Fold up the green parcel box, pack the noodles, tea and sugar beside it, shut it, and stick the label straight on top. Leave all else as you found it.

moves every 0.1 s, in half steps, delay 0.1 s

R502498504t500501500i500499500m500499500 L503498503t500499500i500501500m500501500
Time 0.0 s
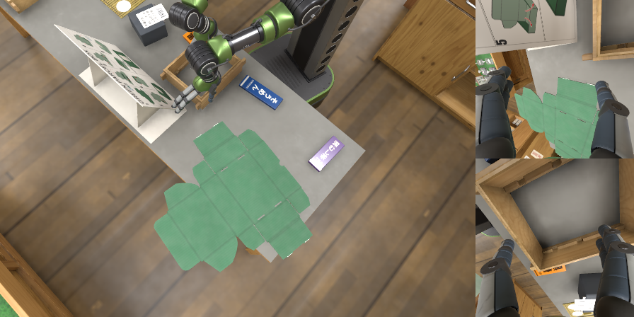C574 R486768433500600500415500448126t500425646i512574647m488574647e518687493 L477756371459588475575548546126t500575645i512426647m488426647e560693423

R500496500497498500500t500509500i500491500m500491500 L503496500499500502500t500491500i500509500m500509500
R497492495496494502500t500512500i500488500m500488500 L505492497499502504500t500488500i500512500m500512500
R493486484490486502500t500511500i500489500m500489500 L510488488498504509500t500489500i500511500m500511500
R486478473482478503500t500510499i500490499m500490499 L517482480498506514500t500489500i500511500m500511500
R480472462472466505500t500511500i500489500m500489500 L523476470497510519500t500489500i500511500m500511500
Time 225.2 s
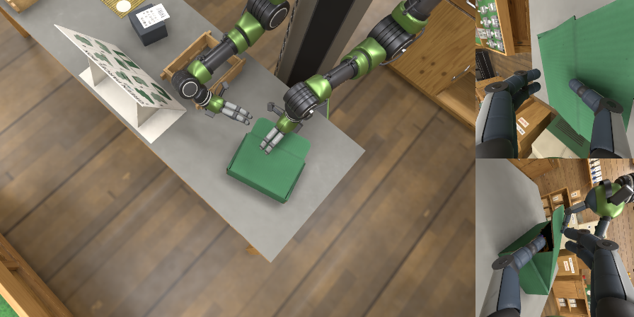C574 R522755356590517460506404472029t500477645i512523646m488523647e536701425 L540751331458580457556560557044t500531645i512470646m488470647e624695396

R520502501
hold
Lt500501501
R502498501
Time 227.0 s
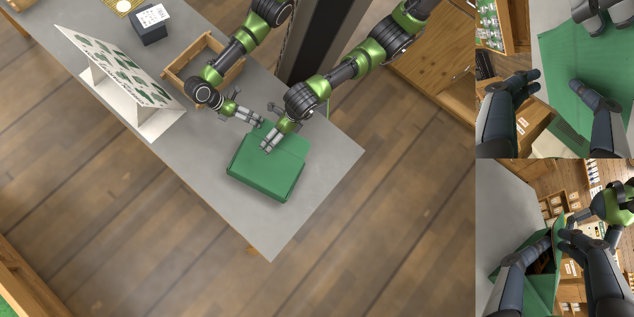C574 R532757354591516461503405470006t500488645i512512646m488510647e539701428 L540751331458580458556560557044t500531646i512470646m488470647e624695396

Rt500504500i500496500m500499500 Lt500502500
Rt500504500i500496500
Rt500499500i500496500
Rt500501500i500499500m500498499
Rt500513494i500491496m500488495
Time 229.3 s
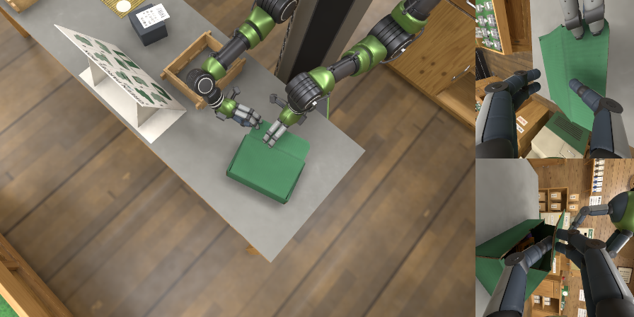C574 R530753351588518456519402499000t500493645i512509646m488505646e544701432 L542742334462583460558555560044t500531645i512470646m488470647e623695396

R495504488448502530500 L505516504508500494500
R493506489448502530500i500472485m500481489 L502520501506500492500
R495508490453502528500 L498522499506500492500
R495508490457502526500 L497522495508500491500
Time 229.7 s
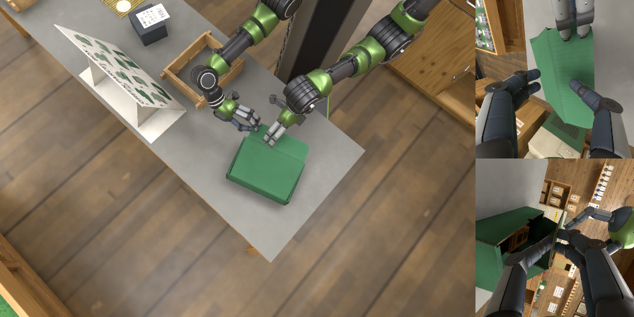C574 R529754348585517451534410528000t500492645i512510646m488504646e548701436 L543745335465587464560550562044t500531645i512470646m488470647e621694394

R497508492463502521500 L495518493508500494500
R497506495470504519500 L497514492508500494500
R498504496478504513500 L498510496
R500502500487502510500 L500506497
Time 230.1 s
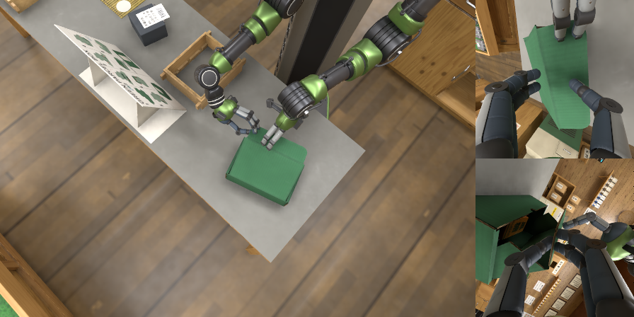C574 R528755346583517447543420542000t500492645i512510646m488504646e549701437 L542748334468589467562546564044t500531645i512470646m488470647e619692392

R502500501492502506500t500530480m500482490 L502502501501500498500
hold
hold
hold
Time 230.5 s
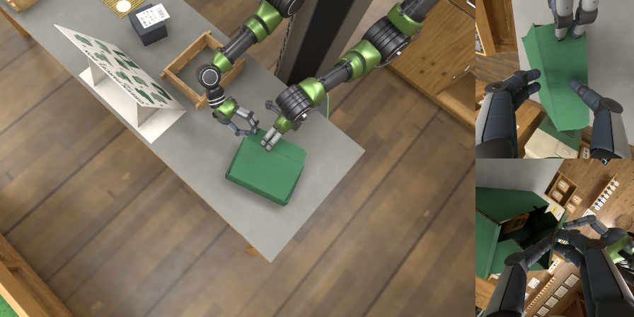C574 R527756346582517446546424546000t500492645i512509646m488504646e550701437 L542749334469590468563544564044t500531645i512470646m488470647e617692391

L503494503496500505500
R502496501 L505488504491498508500
R501494498496500502500 L506478505484498515500
R500492497 L508468506477496520500
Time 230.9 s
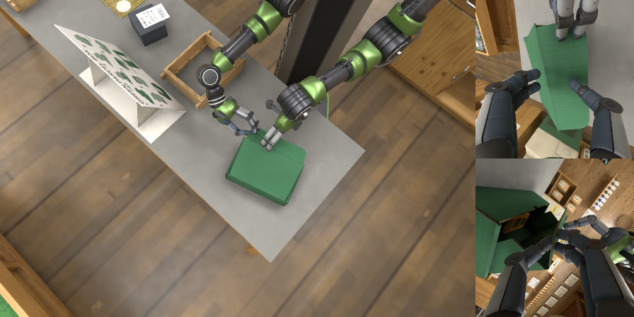C574 R527756346582517446546424546000t500492645i512509646m488504646e550701437 L542747334467588465561548563044t500531645i512470646m488470647e620693393

R498488493492498503500 L506462508472496526500
R496488489489498504500 L506460508471494528500
R495488488482498506500 L508464506475496523500
R493492486478498507500 L506470505482496518500
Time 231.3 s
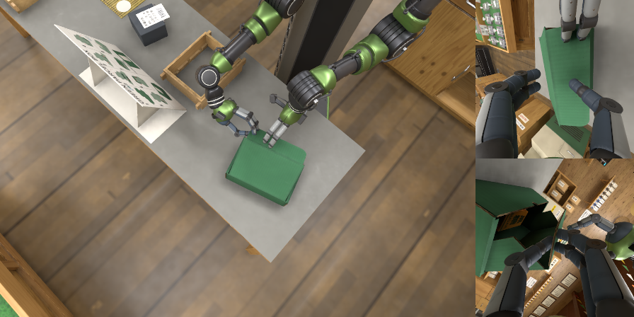C574 R527755345583515446546426549000t500492645i512509646m488504646e549701437 L542742334458578454553562558044t500531645i512470646m488470647e626696398

R495496488475500510500 L505482504488498511500
R495498488473500514500 L503490503
R497502492471502515500
R498502493473502516500
